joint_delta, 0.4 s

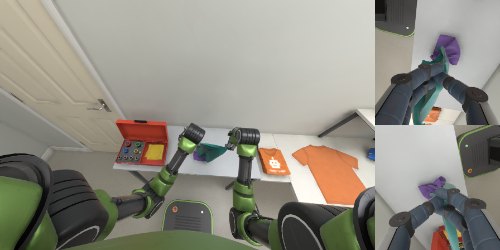R joints 1 -3 129 -2 -88 -165, 468 -209 271, 0 14 -99, -97 22 3, 0, tips 0 1 144, 12 5 148, -12 -3 144. L joints -35 7 119 -21 -91 -140, 465 -19 272, 0 -14 -99, 99 16 -2, 0, tips 0 3 145, 12 0 146, -12 -3 148. Torso joints 754. Base. Camera 106 5 951, 59 5 -81, 8 -100 0

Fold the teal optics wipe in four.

R498501500498499501500t500526482i500473484m500482489 L503499502503499497500t500480488i500515492m500519490 B500500500
